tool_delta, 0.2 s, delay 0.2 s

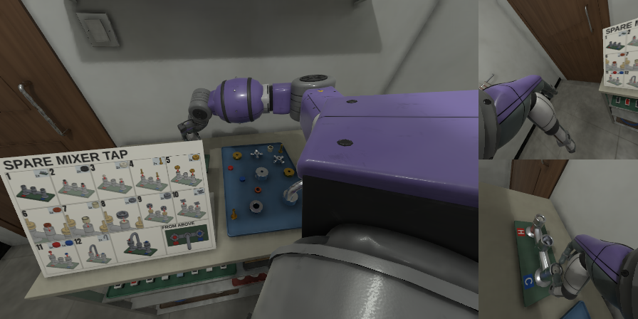R -176 400 495, 10 99 -4, -75 10 66, 13, tips 18 28 107, 17 67 108, 6 44 65, -10 41 59. L -424 165 -171, 0 100 0, 86 0 -51, 96, tips 15 12 123, 21 -106 124, 4 -106 125, -13 -107 122. Base. Head -60 43. Camera 484, 0 68 74, 100 0 0

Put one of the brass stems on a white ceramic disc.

R500500499500500500500t500501500i500499500m500500506r500499505 L500500500 B500500500 E501500
